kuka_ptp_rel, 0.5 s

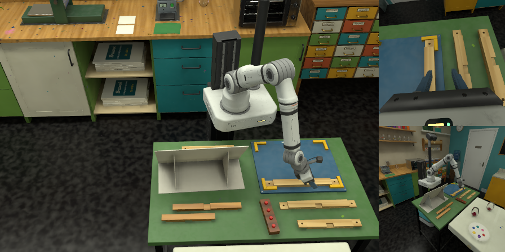R joints -10 44 110 73 34 46, 579 214 88, 12 56 -82, 98 -21 0, 48. Torso joints 610. Base. Camera 1459 -579 1470, -70 16 -70, 23 97 -1

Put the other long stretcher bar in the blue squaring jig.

PTP_REL {A1 -5.60, A2 8.42, A3 -19.25, A4 -11.55, A5 1.54, A6 19.73}
